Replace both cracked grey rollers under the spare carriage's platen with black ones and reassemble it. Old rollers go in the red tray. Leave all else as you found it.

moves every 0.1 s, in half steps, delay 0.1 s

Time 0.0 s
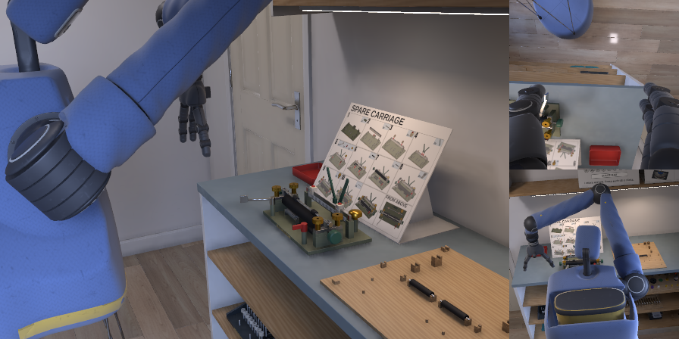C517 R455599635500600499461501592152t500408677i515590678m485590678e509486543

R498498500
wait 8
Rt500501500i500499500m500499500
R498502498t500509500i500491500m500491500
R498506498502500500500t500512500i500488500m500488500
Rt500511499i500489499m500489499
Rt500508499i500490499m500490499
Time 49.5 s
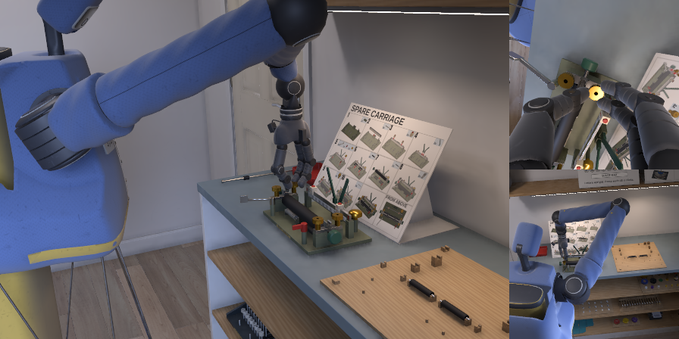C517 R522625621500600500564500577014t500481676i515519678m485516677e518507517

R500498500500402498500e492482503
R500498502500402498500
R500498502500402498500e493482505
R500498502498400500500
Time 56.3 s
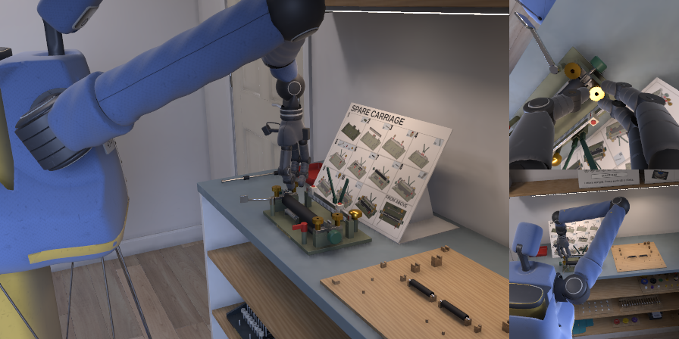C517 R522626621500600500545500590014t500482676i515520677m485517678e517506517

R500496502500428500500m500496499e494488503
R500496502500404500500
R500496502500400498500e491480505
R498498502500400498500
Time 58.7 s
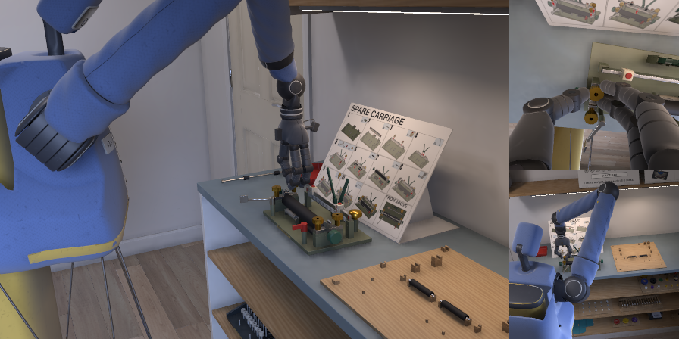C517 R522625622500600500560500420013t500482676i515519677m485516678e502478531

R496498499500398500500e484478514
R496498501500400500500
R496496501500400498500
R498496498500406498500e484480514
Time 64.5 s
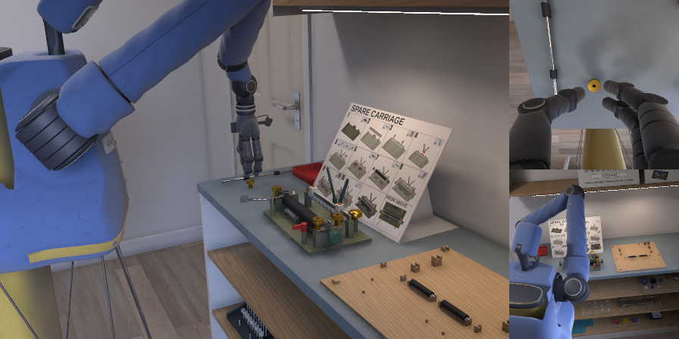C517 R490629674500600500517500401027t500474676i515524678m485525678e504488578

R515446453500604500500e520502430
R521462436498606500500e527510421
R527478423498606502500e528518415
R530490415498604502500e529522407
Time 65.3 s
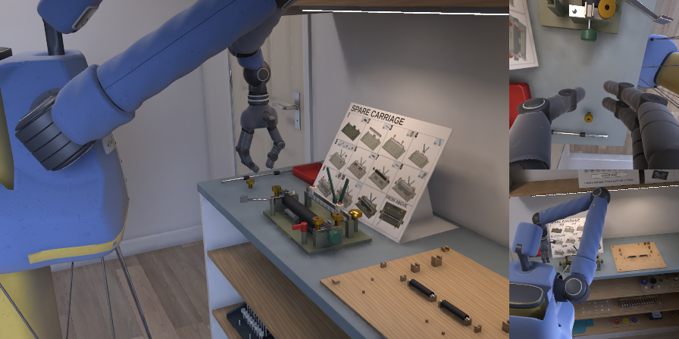C517 R502620642500600501402500479027t500474676i515524678m485525678e513494539

R533498406498606500500e507524398
R533498406498604500500e502522401
R533498404498606500500e499526395
R532498402498606500500e495528394
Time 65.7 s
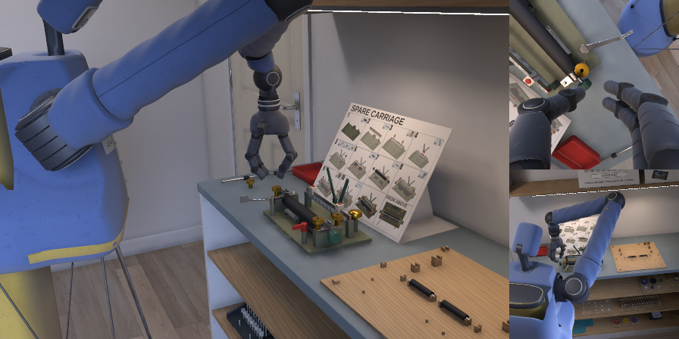C517 R508620624500600500410500544027t500474676i515524678m485525678e514498523

R533498406500604502500e487526399
R533500406498604502500e483526399
R533498404498606500500e480528402
R533498404498606500500e476528402
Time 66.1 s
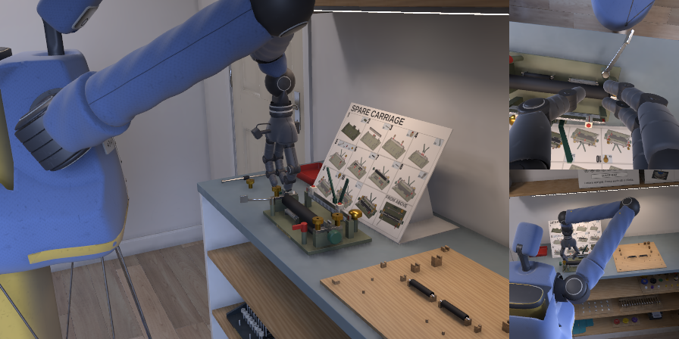C517 R516620601500600501474499597027t500474676i515524678m485525678e510504496

R533496404498606500500e472528405
R533498404498606500500e470530407
R533498404498606500500e467530410
R533498406498604500500e463526412
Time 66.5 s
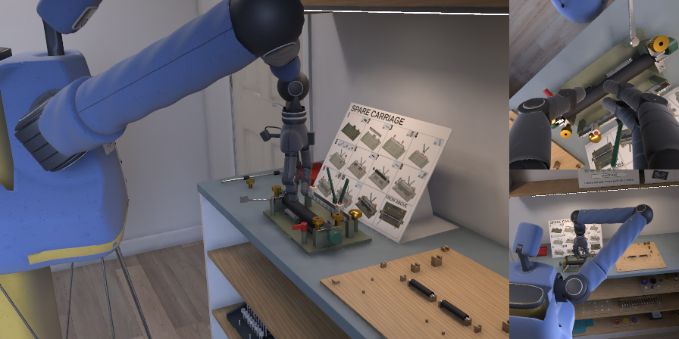C517 R524620581500600500548500587027t500474676i515524678m485525678e504510476

R533498408498602500500e460522419
R532498413498598500500e448484437
R527498423498586498500e447464455
R517500447498566498500e463476469
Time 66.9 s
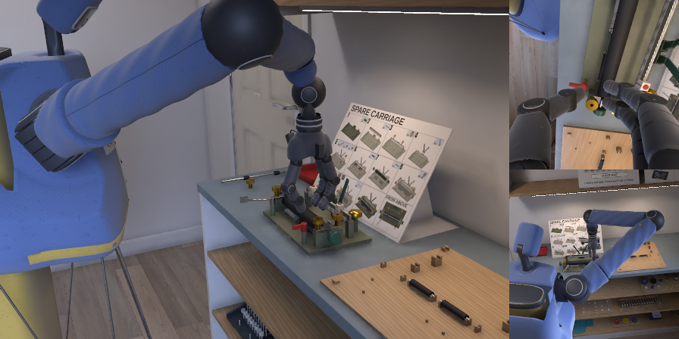C517 R531620562500600500593500536027t500474676i515524678m485525678e493508463

R508504471500544500500
R504504489500522500500
hold
hold
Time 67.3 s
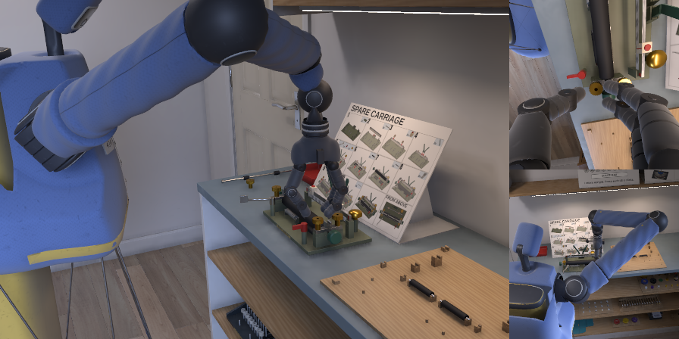C517 R532621558500600501599500516027t500474676i515524678m485525678e491509460

R496496503
hold
hold
R498506502
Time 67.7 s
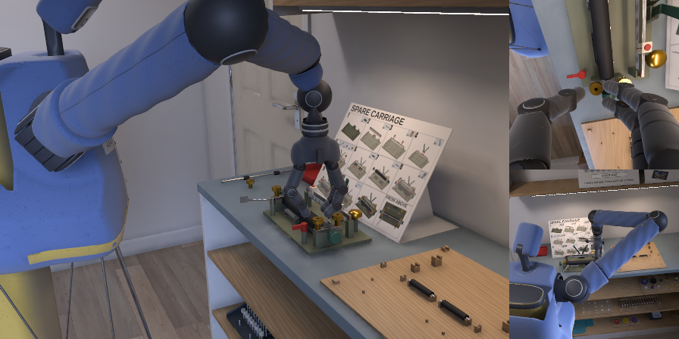C517 R532621558500600500599500516027t500474676i515524678m485525678e491508460

R499516504
R499518504
R496514503
R496508501
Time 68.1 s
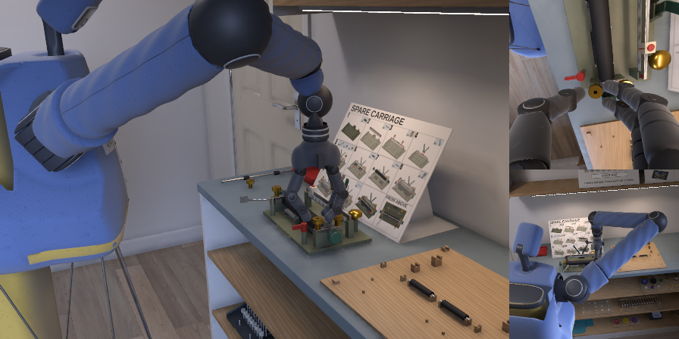C517 R532624558500600500599500516027t500474676i515524678m485525678e493510461

hold
hold
Rt500504500i500495500m500496500
Rm500495500
Rt500504500i500494500
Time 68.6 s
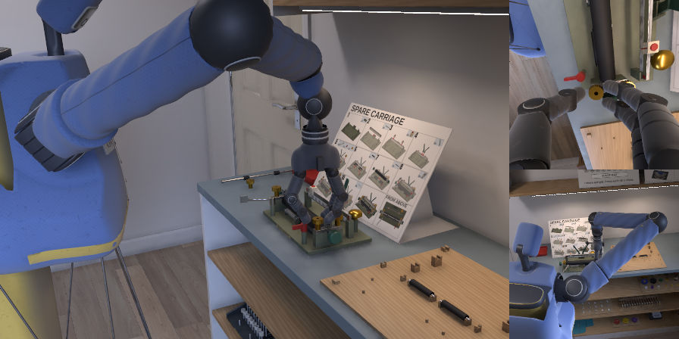C517 R532625558500600500599500516024t500476676i515522678m485523678e493511460

Rt500504500i500495500m500495500
Rt500501500i500498499m500499500
Rt500503499i500496498m500498499
Rt500506497i500494497m500496498
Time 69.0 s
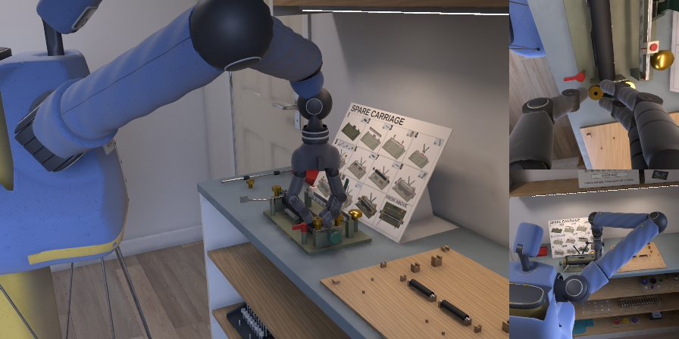C517 R532625558500600500599500516014t500481675i515518678m485518677e493511460

Rt500503499i500496499m500498499
Rt500503499i500495499m500497499
Rt500504499m500497499
Rt500505498i500493498m500496499
Rt500506498
Rm500495499
R496496503500494500500
R498496500500462498500i500493498e498498500
R498496500498424498500
R498496500498404498500t500506498e496490503
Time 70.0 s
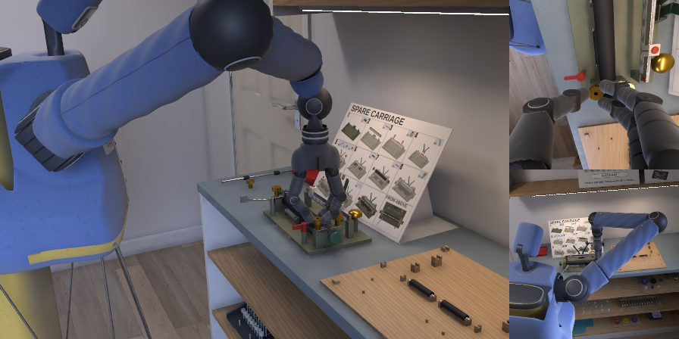C517 R532625558500600500594499534013t500481676i515518678m485517677e493510461

R498498500500402500500t500507498i500492497m500495498
R500498500500400500500t500509497i500492497m500494498e496492499
R500498500500402500500i500491497m500493498
R500496502498400498500e499490506
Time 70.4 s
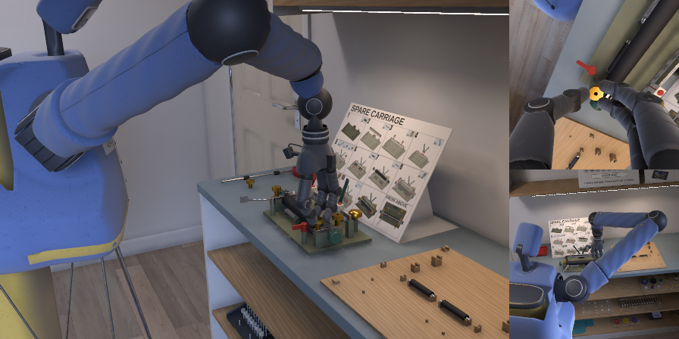C517 R533625558500600500549500587012t500482676i515517678m485517677e492507461

R500498502498402498500
R500498502500400500500i500492497e496492503
R500498500500402500500
R500498502500402500500e496492503
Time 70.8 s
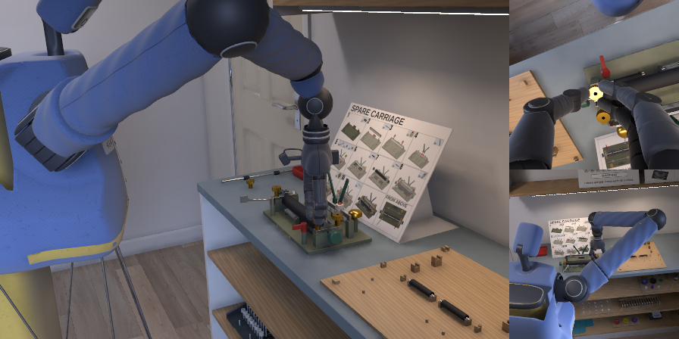C517 R533625558500600500480500598012t500482676i515516678m485516678e491505463

R500498502500400498500
R500498502500402498500e496490503
R499498504500402498500
R499498504498400500500
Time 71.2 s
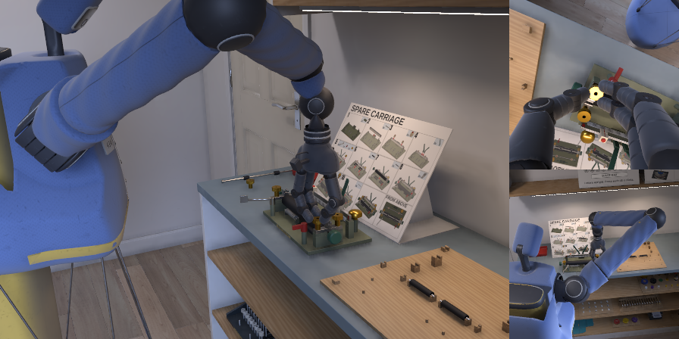C517 R533625558500600500421500561012t500482676i515516678m485517678e491502464

R499498504498402500500e499488506
R499498504500402498500t500508497i500494498m500495498
R497498505500400498500e497490505
R497498505500400498500
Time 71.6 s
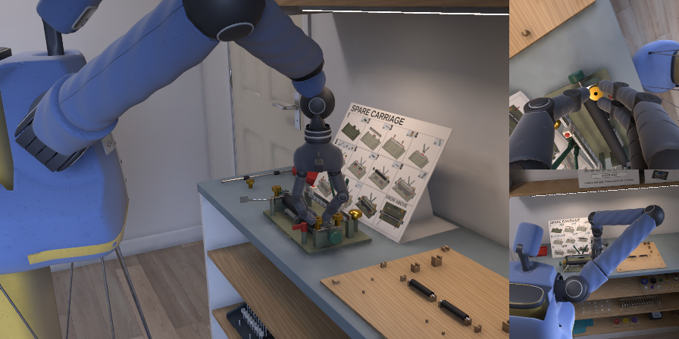C517 R534625558500600500400500495012t500482676i515516678m485516678e490500466

R497498505500400500500e497488507
R497498505500400500500
R497498505500400498500e497488507
R495498505500402498500
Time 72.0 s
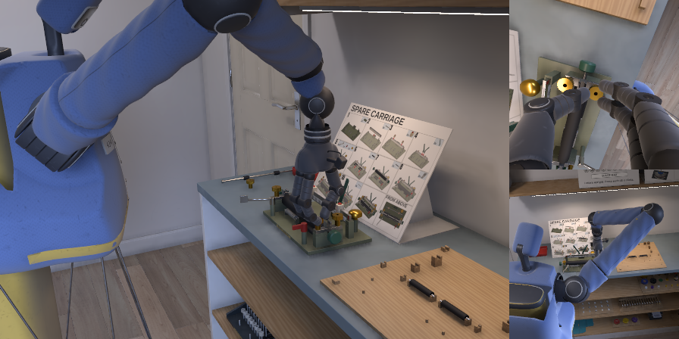C517 R533625559500600500428500430012t500482676i515517678m485517678e490497467

R494498503500402500500
R494498503500400500500i500492497m500494497e497492508
R494498503500400500500
R494498503500402498500e495488507
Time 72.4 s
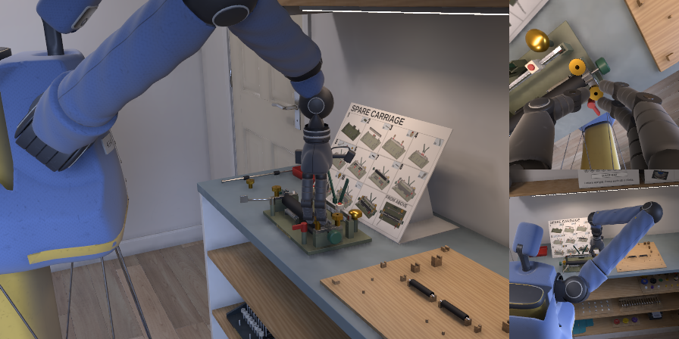C517 R533625559500600500492500400012t500482676i515517678m485517677e489494469

R494498501500402498500
R494498501500400500500e495488505
R496498501500400500500t500506498i500494498m500495499
R496498501500400500500t500502499i500498499m500498499
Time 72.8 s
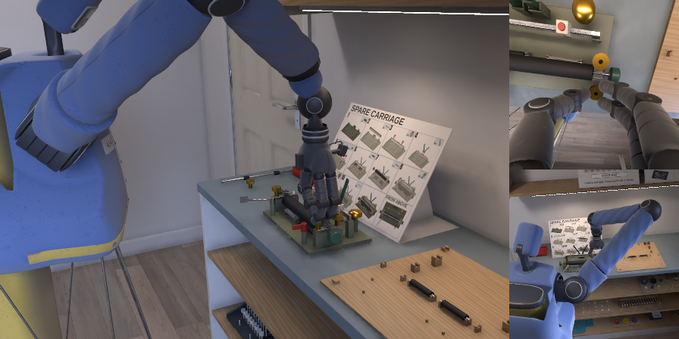C517 R532625559500600500559500419012t500482676i515517678m485517677e487490471

R496498501500400498500t500499500i500501500m500501500e495488507
R496498501500422498500t500498500i500502500m500502500
R496498503500462500500t500497500i500503500m500503500
Rt500497500i500503500m500503500
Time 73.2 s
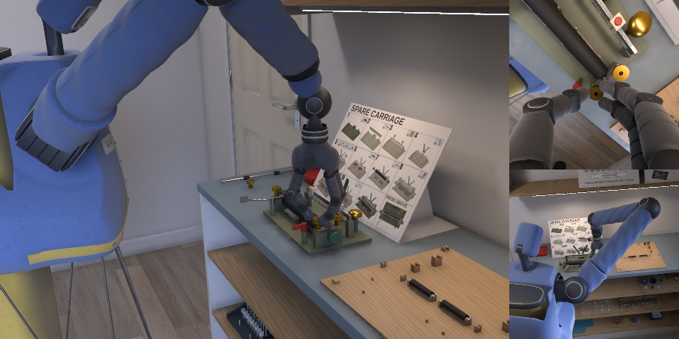C517 R532625559501600500593500464015t500481676i515518678m485518677e486488472

hold
Rm500502500
R498496502500520498500i500501500m500501500e512534482
R498494502500556500500t500499500i500502500e524574458
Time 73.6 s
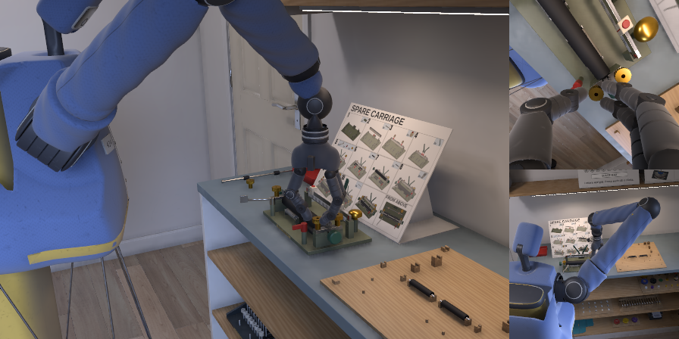C517 R532625559500600500594500467021t500478676i515521678m485521677e487490471

R500494502500586500500t500498501m500501501
R500496500500596500500
R499494504500600500500
R499492504500598500500
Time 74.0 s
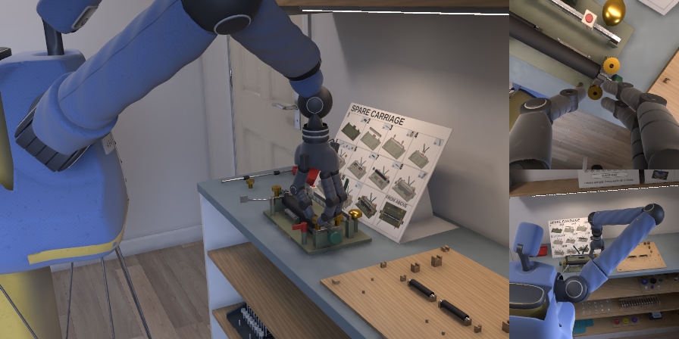C517 R533625559500600500566500425024t500476676i515523678m485523678e490498466

R500494502500600500500
R502498502500600502500e505516495
R502500502500600502500
R500498502500598500500
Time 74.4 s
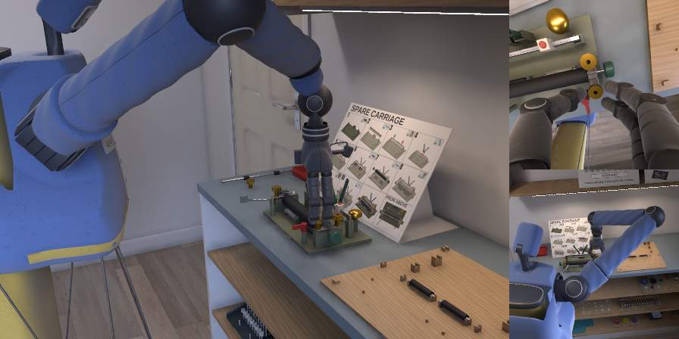C517 R533624559500600500491500400024t500476677i515523678m485523678e491502465

R500496500500598500500e503514492
R500496498500598500500
R500496500500598500500
R498498500500598500500e503516493
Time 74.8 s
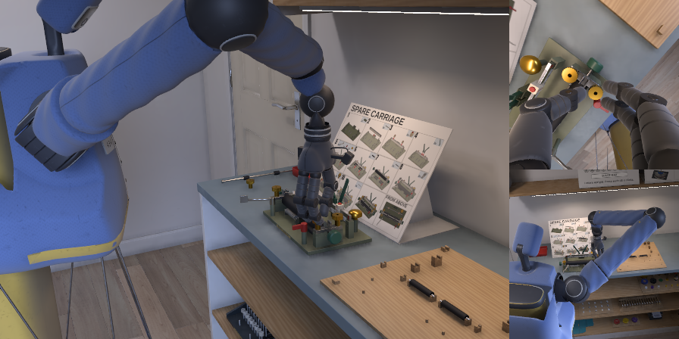C517 R534624558500600500428500430024t500476677i515523678m485523678e492505463

R498498500500596500500
R498498500500596500500e498498500
R498498498500596502500
R498496498500598502500e499504496
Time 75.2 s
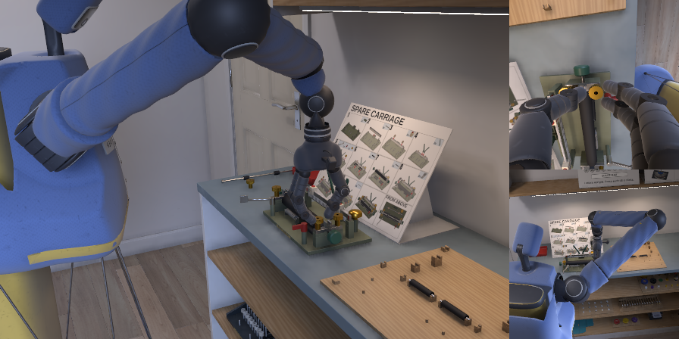C517 R534624558501600500400501492024t500476677i515523678m485523678e492505463

R498498498500600500500
R498498498500600500500
R496498501500600500500e503516492
R496496501500600500500
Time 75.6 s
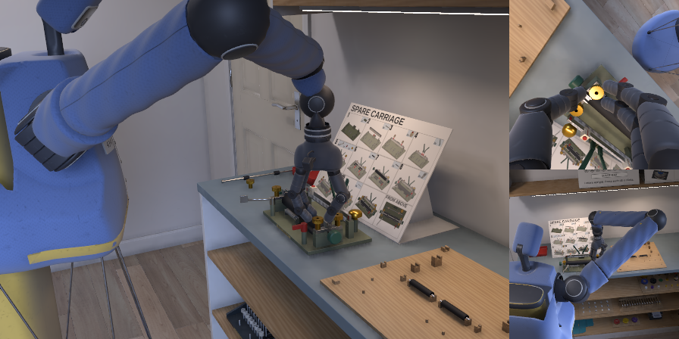C517 R534624558500600500415500552024t500476677i515523678m485523678e492507462

R494496503500600500500e501510496
R494498501500598502500
R496498501500600500500e501512492
R496498501500598500500
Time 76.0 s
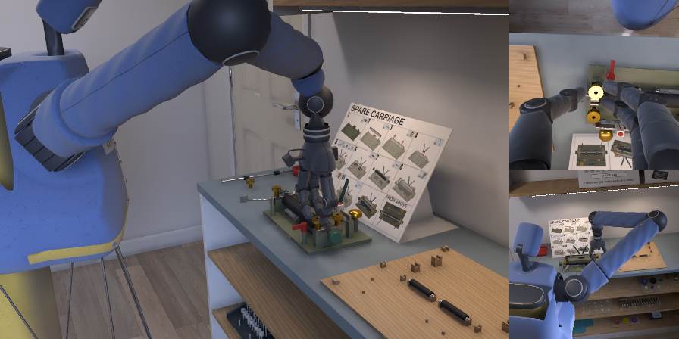C517 R533624558500600500471500596024t500476677i515523678m485523678e492509461

R494498503500600500500e503514493
R494498503500600502500
R496498503500600500500e503514493
R496500503500598500500
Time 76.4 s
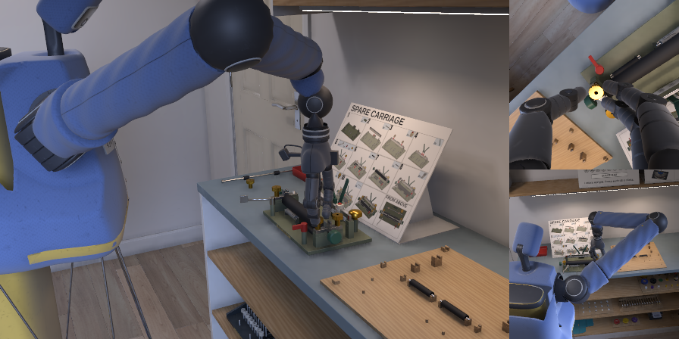C517 R533624558500600500549500587024t500476677i515523678m485523678e493512460

R496500503500598500500t500505500i500495500m500495500e503516493
R496502503502600500500e501514494
R497500505502598500500t500505500i500495500m500495500
R497500505500566500500t500502499i500498499m500498499
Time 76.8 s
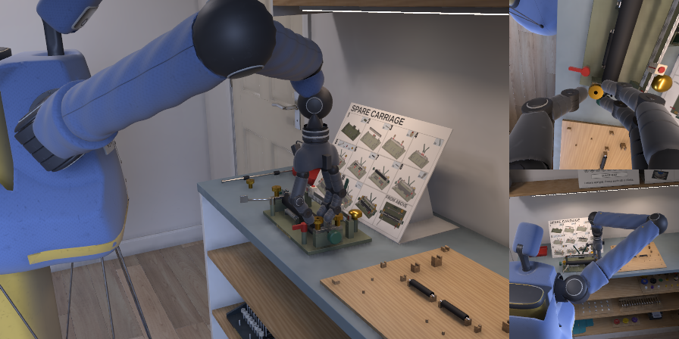C517 R532625558500600500591500542018t500479677i515520678m485520678e494514460

R496498503500530500500t500505498i500497499m500497499
R498498502t500508497i500496498m500496498
hold
R498498502500496500500t500508497i500495498m500495498
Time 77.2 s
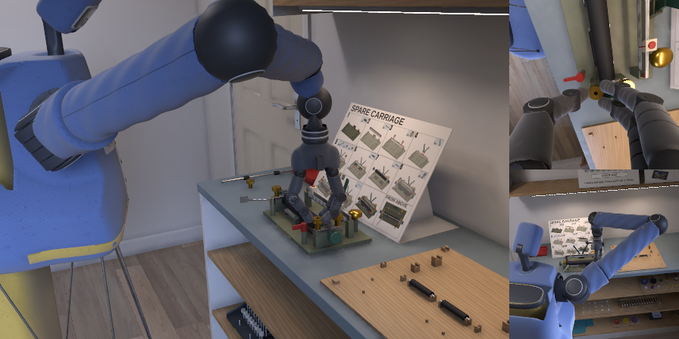C517 R532625558500600500599500513014t500481676i515518678m485517677e494515459

R498498500500466500500m500496499e496496499
R500498500500430500500
R500496500500408498500
R500496500500402498500e496494499
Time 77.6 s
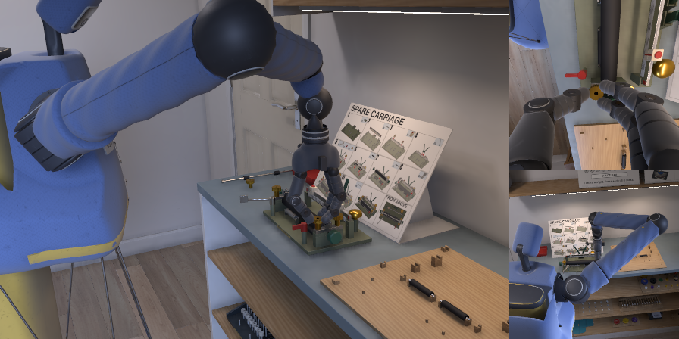C517 R532625558500600500590500544013t500481676i515518677m485516677e494514459

R500498500500402498500
R500498500498402498500e496490501
R500498500498400500500
R500496502498400500500e498494502
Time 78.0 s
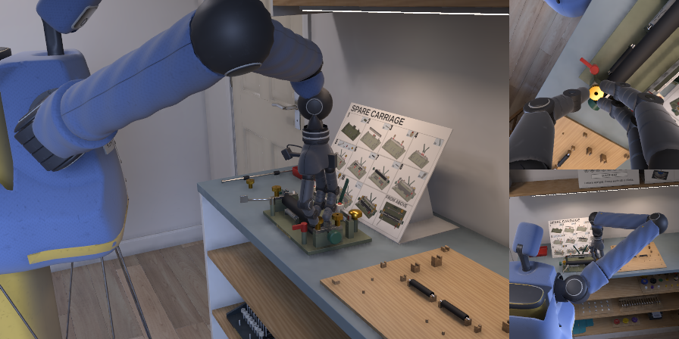C517 R533625557501600500547500588013t500482676i515518677m485516677e493512460

R500498502500400500500
R498498502500400498500e496492501
R498498502500402498500
R498496502500402498500e497490505
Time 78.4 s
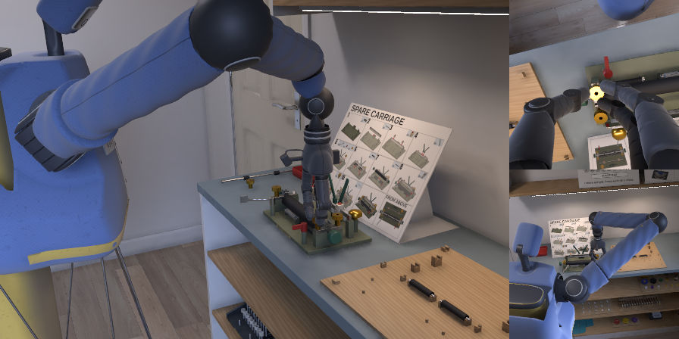C517 R533625558500600500468500595013t500482676i515518677m485517677e492509461

R498498502498402500500
R499498504498400500500
R499498504500402500500e499494504
R498498502500402500500
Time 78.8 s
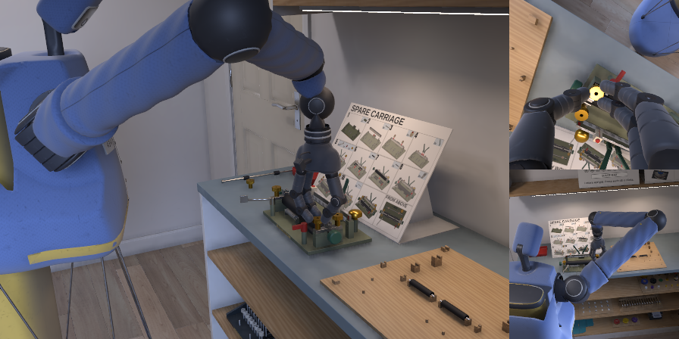C517 R534625558500600500419500559013t500482676i515518677m485517677e493508462

R496496503500400498500e496490503
R496498503500400498500
R496498503500400498500e497490505
R496498503500402500500
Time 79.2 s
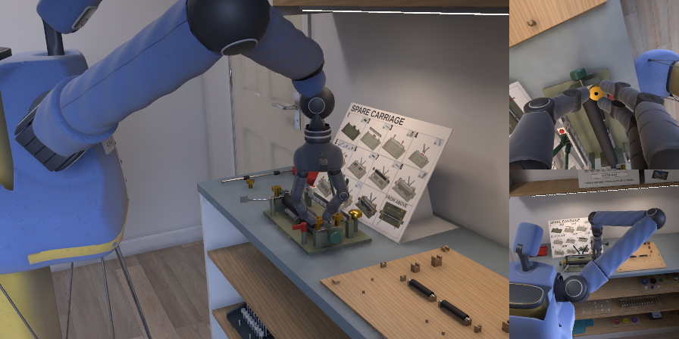C517 R534625559500600500402500483013t500482676i515518677m485517677e492505463

R496498503498402500500
R496498503498402498500e499492504
R496498503500400498500
R496498501500400500500e494488501
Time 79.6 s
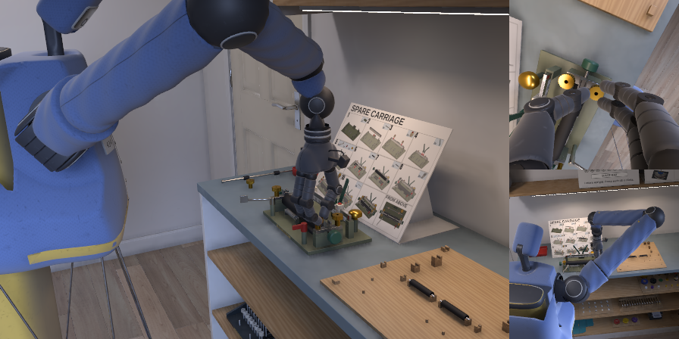C517 R533625559500600500437500423013t500482676i515518677m485516677e491502465

R496498501500402500500
R496498501500402498500
R496498501500402498500e494490501
R496498501500400498500
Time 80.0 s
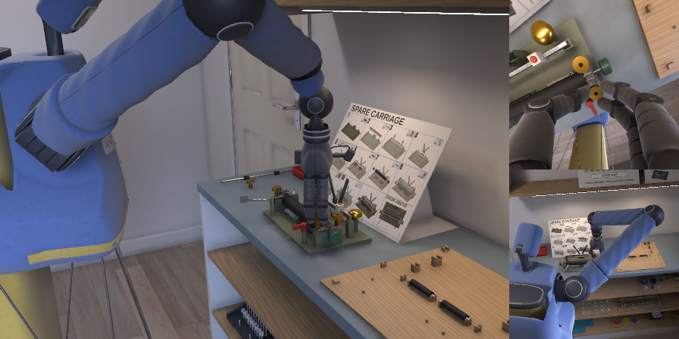C517 R533625559500600500503500400013t500482676i515518677m485516677e490499466

R496498501498400500500
R498498500498400500500t500505498i500496499m500497499e497490505
R498498500500400498500t500502500i500498500m500499500
R496498501500402498500t500499500i500501500m500501500e492486499
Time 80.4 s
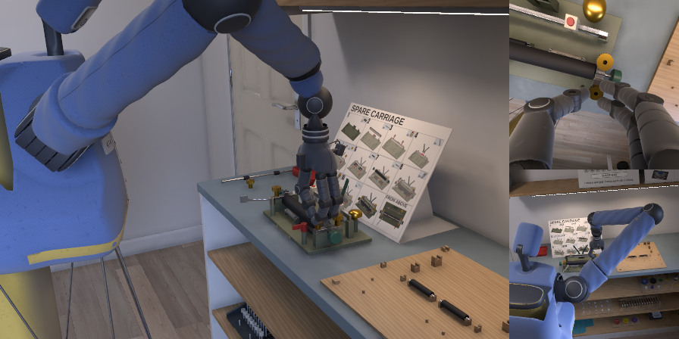C517 R532625559500600500568500426013t500481676i515518677m485516677e489496467

R498498500500416500500t500499500i500502500m500502500
R498498502500452500500t500497500i500503500m500504500
Ri500503500
Ri500502500m500503500
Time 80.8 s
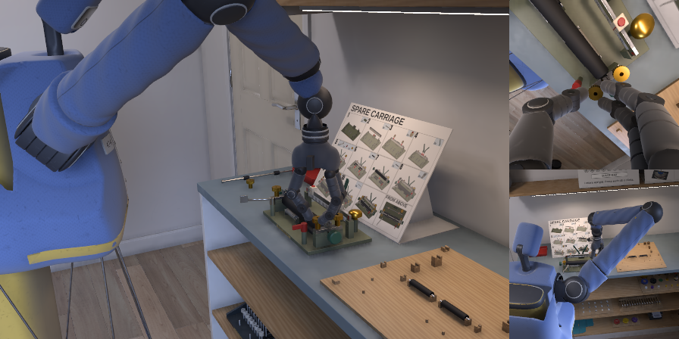C517 R532625558500600500594500466018t500479676i515520678m485519677e489495468

hold
R496496503500516500500t500499500m500502500
R498494502500552500500i500501500
R498494502500582500500t500498500e506514497
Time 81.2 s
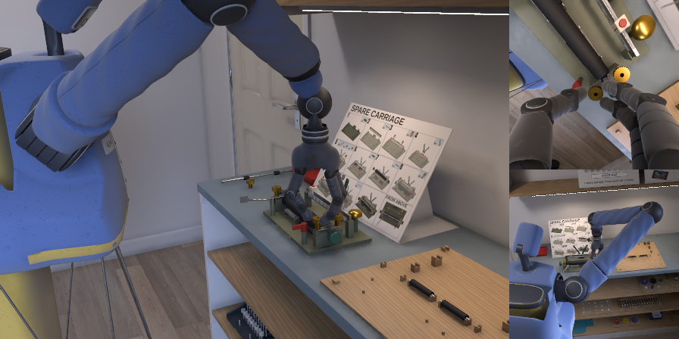C517 R532625559500600500593500463021t500478676i515521678m485521677e489495468

R500494502500598500500m500501500
R501494504500600500500e505512495
R500494502500598500500
R500496502500598500500
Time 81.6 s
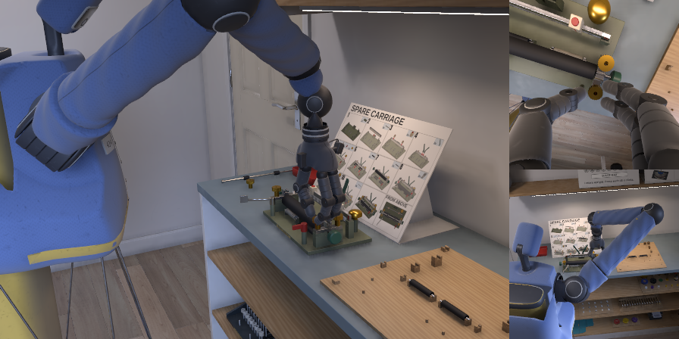C517 R533624559500600500551500414024t500476676i515522678m485522677e489497467

R500498502500598500500e505518493
R500498502500600500500
R500496502500600500500e505514493
R500496500500600500500
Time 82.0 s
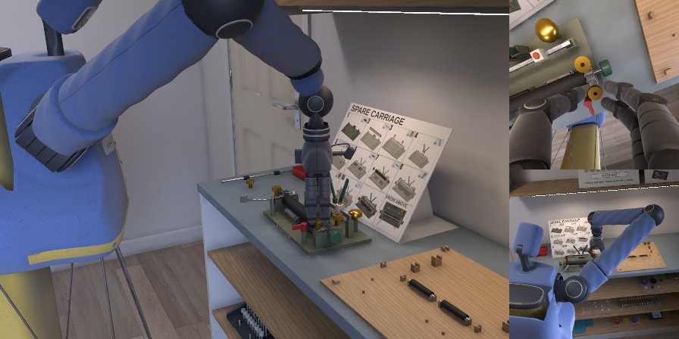C517 R533624559501600500483500401024t500476676i515522678m485522677e490500466

R500498500500598500500e505516491
R500498500500598500500
R500496500500600500500e503516492
R498498500500598500500
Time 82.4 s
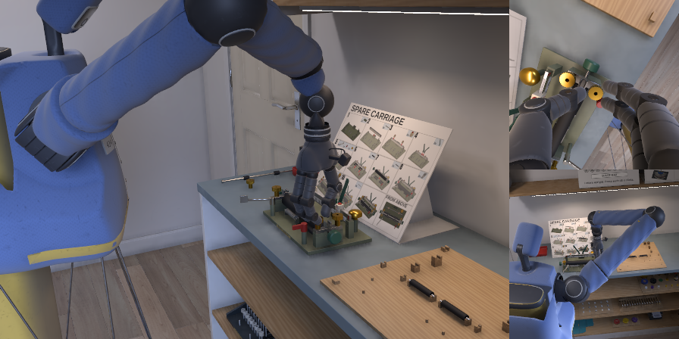C517 R534624559500600500423500437024t500476676i515522678m485522677e491503464

R498498500500600500500e503516490
R498498500500598500500
R498496498500598500500e501512490
R496498499500598500500
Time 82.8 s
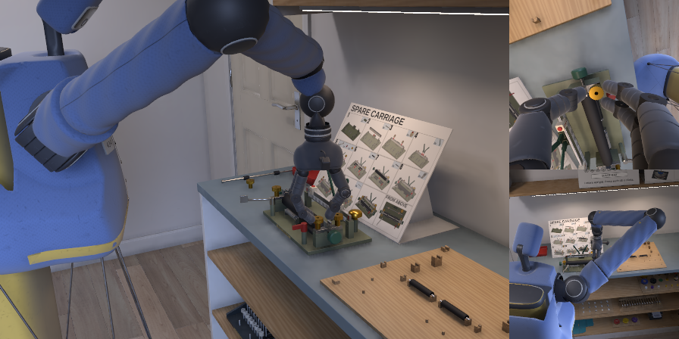C517 R534624558500600500400500503024t500476676i515522678m485522677e492505463

R496498499500600500500e501514490
R496498501500600500500
R496496501502598500500e501514490
R496498501502600500500
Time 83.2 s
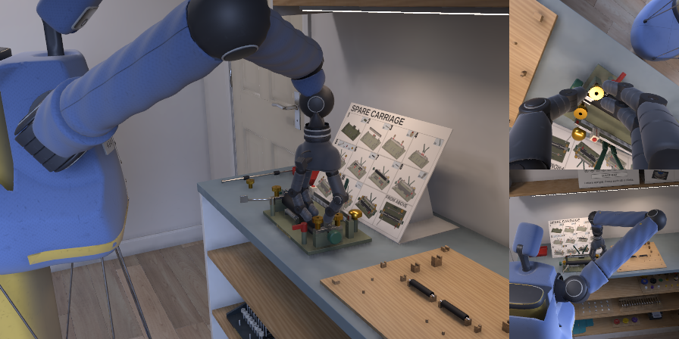C517 R534624558501600500433501574024t500476676i515522678m485522677e492508461

R496498499500598502500e501514492
R496498501500598502500
R496496503500598500500e501512494
R494498503500598500500
